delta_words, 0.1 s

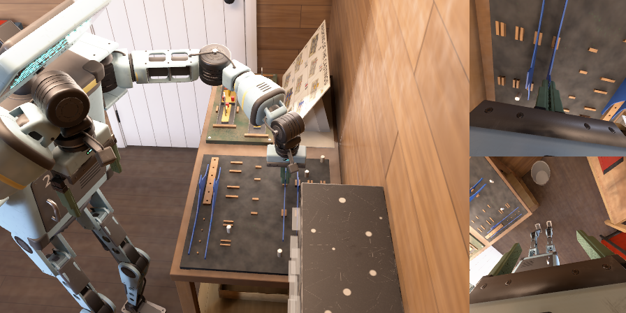R -290 634 571, 0 100 0, -47 0 -88, 110. L 107 1033 942, 0 100 0, -99 0 11, 2. Base. Camera 1124, -3 70 71, 100 5 0

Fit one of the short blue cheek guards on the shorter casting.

R right 0 L left 3 up 34 away 9 close 1 B500500500
